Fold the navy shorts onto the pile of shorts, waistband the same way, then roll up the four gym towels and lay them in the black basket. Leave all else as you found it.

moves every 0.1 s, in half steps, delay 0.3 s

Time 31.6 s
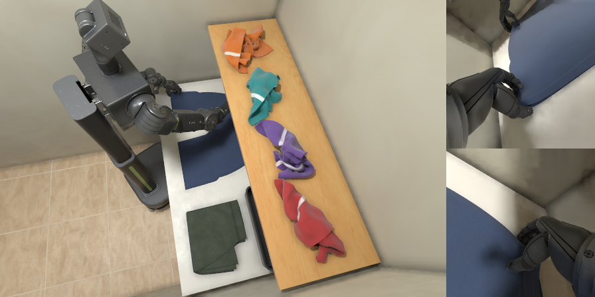C566 R544811470499600500530500595045t512505604i517564606m504560605r490562602l477561592e493745394 L441810475501600500403501478042t513485605i517431605m503431605r490440602l477439592e350764442

Ri500494500m500495500r500494500l500495500 Lt500495500i500505500m500505500r500505500l500505500
Ri500496500m500495500r500494500l500495500 Lt500494499i500505500r500505500l500505500
Ri500496500m500495500r500494500l500495500 Lt499495500i500505500m500505500r500505500l500505500
Ri500494500m500495500r500494500l500495500 Lt499495500i500505500m500505500r500505500l500505500
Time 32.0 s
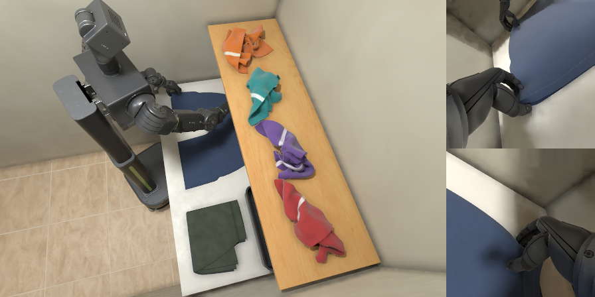C566 R544811470499600500530500595038t513504604i517557605m504554605r490556602l477555592e493745394 L441810475501600500403501478035t513480605i517433605m503433605r490446602l477445592e350764442

Rm500495500r500494500l500495500 Lt500496500i500506500m500505500r500505500l500505500
Ri500494500m500495500r500494499l500495500 Lt500495500m500505500r500505500l500505500
Ri500493500m500494500r500494499l500494500 Lt500495500i500506500m500505500r500506500l500505500
Ri500493499m500494499r500494500l500494500 Lt500495500i500507500m500505500r500506500l500506500
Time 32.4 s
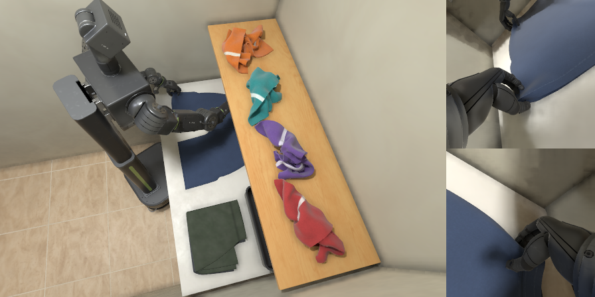C566 R544811470499600500530500595033t513505604i518552605m504548605r490549603l477549592e493745394 L441810475501600500403501478027t513475605i518435606m503436605r490452602l477451592e350764442

Ri500492499m500494500r500495500 Lt500494500i500508500m500506500r500505500
Ri500491498 Lt500494499i500503499m500506499
L496506499t500494500m500506500
Rt500517499i499495498m500497498 Lt499494500m500506500
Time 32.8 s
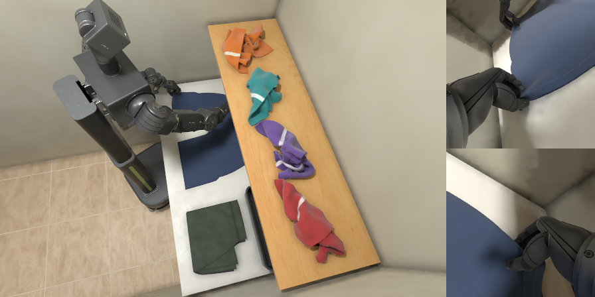C566 R544811470500600500530500595027t513505604i518548606m503542606r490542602l476542592e493745394 L441810475501600500403501478019t513469605i518437606m503439606r490459603l476458592e350764442

Rt502535493i498488494m501493496 Lt499494500i500502500
Rt504549483i498481489m501490493 Lt501489496i500507499m500504499r500486500l499491500
Rt504545480i497482489m502491494 Lt503472486i499516496m500510496r500488500l500488500
Lt506461474i499524492m500514494
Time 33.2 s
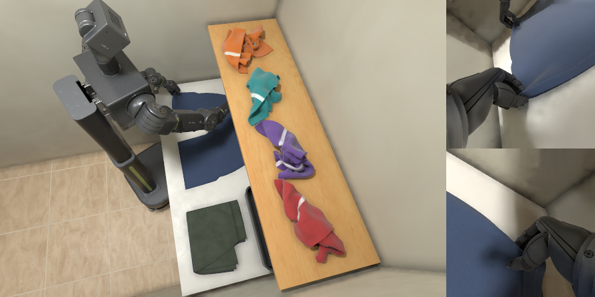C566 R544811470499600500530500595019t513507604i517539604m503537605r490538602l476540592e493745394 L441810475501600500403501478011t513464605i518438605m503443606r490462603l476460592e350764442

Rt504540479i497482488 Lt506462473i499523491m501514494
Rt504541479 Lm501514495
hold
hold
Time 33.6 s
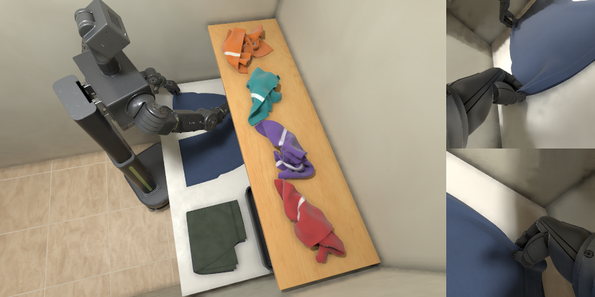C566 R544811470499600500530501595000t514521604i517535603m504534603r490538602l476540592e493745394 L441810475501600500402501478000t513456603i517442605m503445605r490451602l476450592e350764442

Rt504541478 Lt507465474
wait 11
R500502500 L496504501
R500500500 L496502501
hold
hold
hold
hold
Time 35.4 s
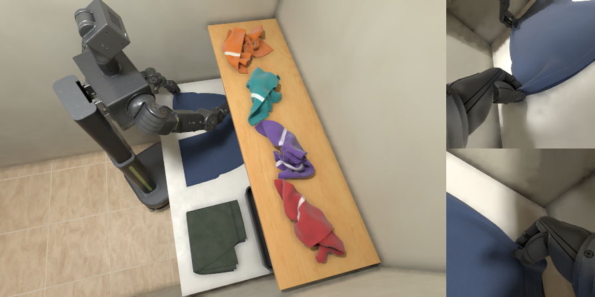C566 R544811470499600500530500595000t514524604i517537604m503535604r490538602l476540592e493745394 L441810475500600500402500478000t513455603i517441605m503445605r490450603l476448592e350764442

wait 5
R499494498 L497490497500502500500
R499486496501500498500 L498478494500504500500
R500474492503500497500 L501458487500506500500
R499464490 L503444482500506500500
R498458486506500498500 L506436476500508500500
R499456484506500498500 L507436473500510500500
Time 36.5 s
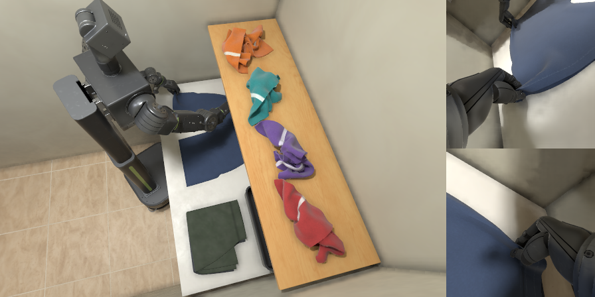C566 R544810470500600500530500595000t515524604i518537604m503535604r490538602l476540592e493746393 L441809475500600500402500479000t513455603i517441605m503445605r490450603l476448592e350764442

R499456482506500498500 L508436471501514502500
R501458481506498498500 L509438466500516500500
R500460479508498498500 L510440462500518500500e517508508
R502460477508498498500 L511444457500518500500e519508507
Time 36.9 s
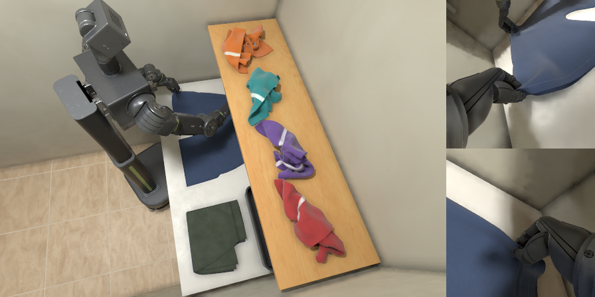C566 R544805468501600502530498595000t515524604i518537604m503535604r490538602l476540592e493749388 L442800472500600500401500483000t513455603i516441605m503445605r490450603l476448592e350764443

R502462477508498498500 L512446453500518500500e518508520
R503462474508498498500 L511448451500518500500e515504539
R503464474508496500500 L512450449498518501500e513502569
R503466472508496500500 L514452448498516501500e512492615
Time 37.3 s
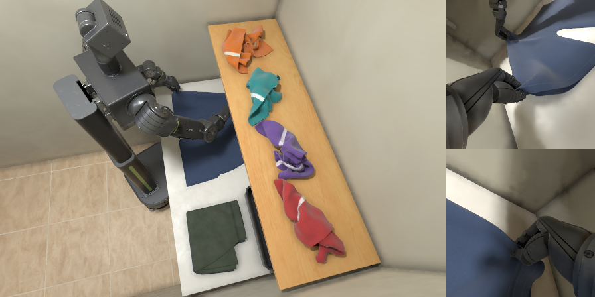C566 R544798466502600506529494596000t515524604i518537604m503535604r490538602l476540592e493751382 L444790466500600500400500492000t513455603i516441605m503445605r490450603l476448592e352765444

R503470474 L512460449498516501500e517480647
R502474477506498498500 L510466454498514501500e524470657
R501480481 L506478463498512501500e529468633
R502484485 L504484472e528472598
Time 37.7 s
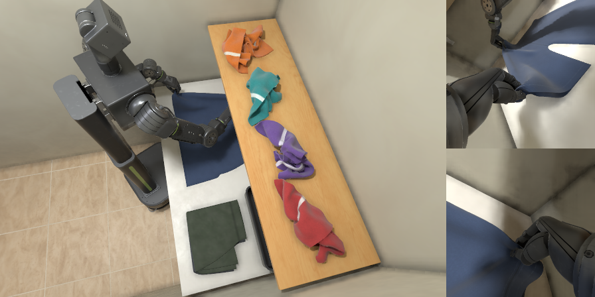C566 R545792462503599510527489596000t515524604i518537604m503535604r490538602l476540592e494752376 L446782458500600501400500502000t513455603i516441605m503445605r490450603l476448592e354765453

R499504511498500501500 L499502502498500501500 B500500500
L498502501498500501500
hold
hold
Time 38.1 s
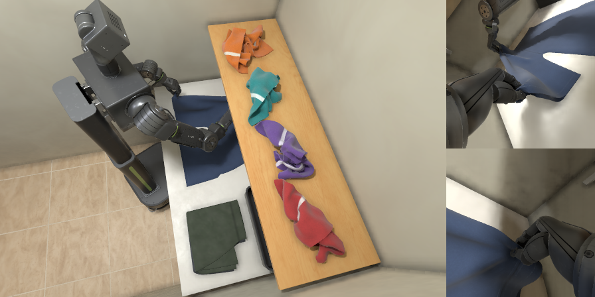C566 R545789457504599513527486595000t515524604i518538604m503535604r490538602l476540592e494752372 L448778452500600501400500506000t513455603i516441605m503445606r490450603l476448592e356763467

hold
hold
hold
B498496500
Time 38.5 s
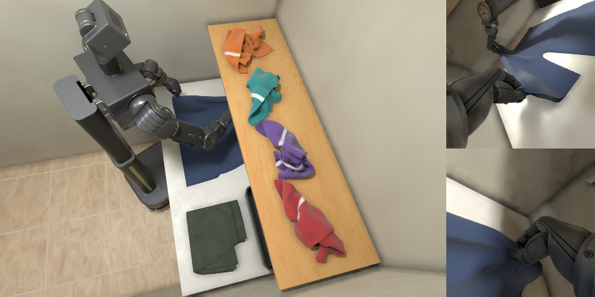C566 R545790460503599512527487596000t515524604i518538604m503535604r490538602l476540592e494752373 L448779452500600500400500506000t513455603i516441605m503445606r490450603l476448592e357763467

B494487501
B488475501
B482464501
B477454500
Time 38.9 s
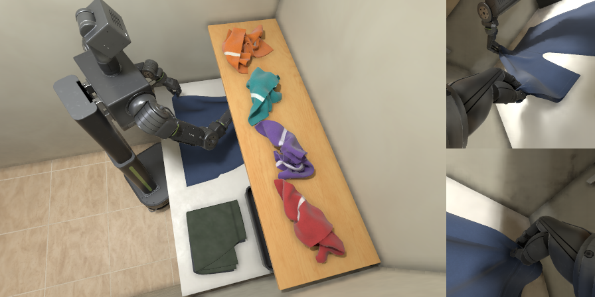C566 R545790459503599512527488596000t515524604i518538604m503535604r490538602l476540592e494752373 L448779452500600500400500506000t513455603i516441605m503445606r490450603l476448592e357763466

B473446501
L499498498 B471442501
B470441501
B471442501
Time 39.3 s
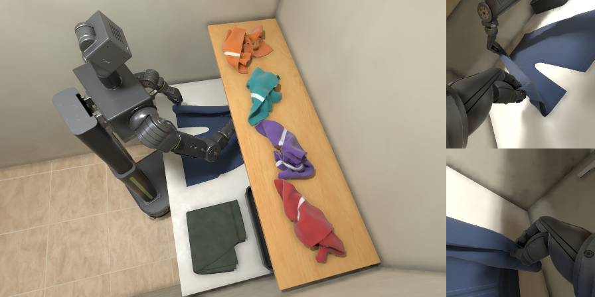C566 R549790442503599512526488596000t515524604i518538604m503536604r490538602l476540592e497752358 L451779434500600500400500506000t513455603i516441605m503445606r490450603l476448592e360763451

B473445501
B476451500
B480460500
B485470501
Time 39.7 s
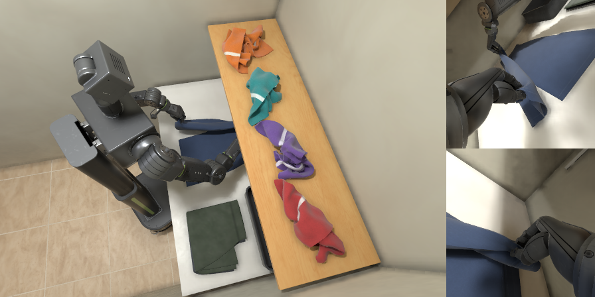C566 R554790415503599512526487596000t515524604i518538604m503536604r490538602l476540592e503752332 L457779408500600500400500506000t513455603i516441605m503445606r490450603l476448592e365763425

B491482501
hold
hold
hold
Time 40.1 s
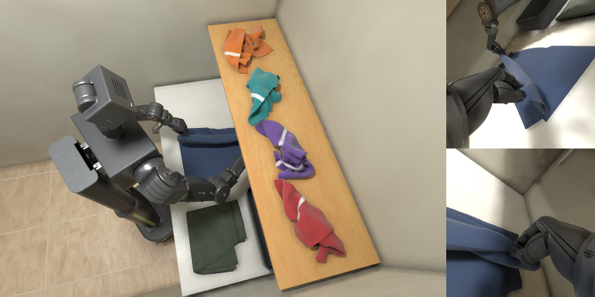C566 R558790398503599513526487596000t515524604i518538604m503536604r490538602l476540592e507752314 L460779391499600500400499505000t513455603i516441605m503445606r490450603l476448592e369763406

hold
hold
hold
hold
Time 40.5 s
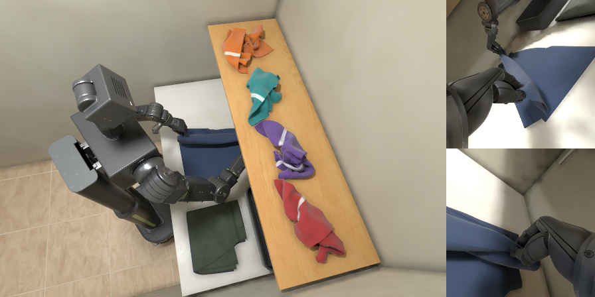C566 R558790399503599512526488596000t515524604i518538604m503536604r490538602l476540592e507752312 L460779391500600500400500505000t513455603i516441605m503445606r490450603l476448592e369763404

hold
hold
hold
hold
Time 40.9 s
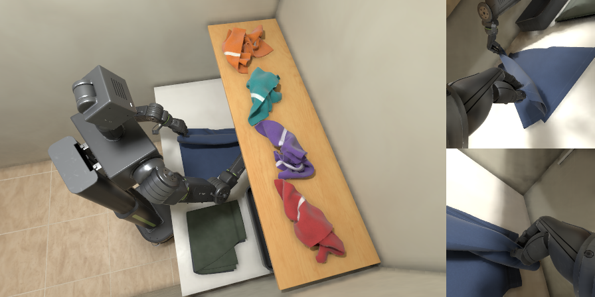C566 R558790398503599512526487596000t515524604i518538604m503536604r490538602l476540592e507752311 L460779390500600500400500505000t513455603i516441605m503445606r490450603l476448592e369763404

hold
R499498496502500499500 L500498492504506499500e507494523
R499500496504498499500 L502498485506512498500e510490543
R499500496508498498500 L504500476510520499500e517488551
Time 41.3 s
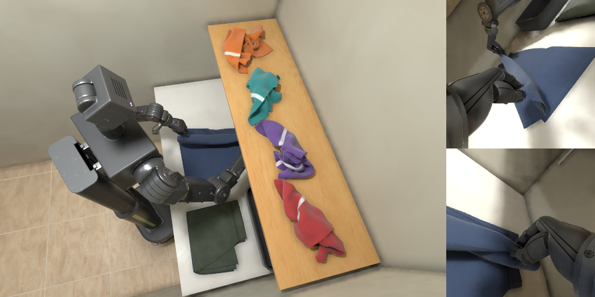C566 R558790398503599512526488596000t515524604i518538604m503536604r490538602l476540592e507752312 L460779391500600500400500505000t513455603i516441605m503445606r490450603l476448592e369763404

R500500494510496497500 L504502470514524498500e524488547
R500502494512496497500 L505502465516528499500e529490544
R500502492513494496500 L504502463516530499500e533490545
R500502494513494496500 L504502462516532499500e538488545
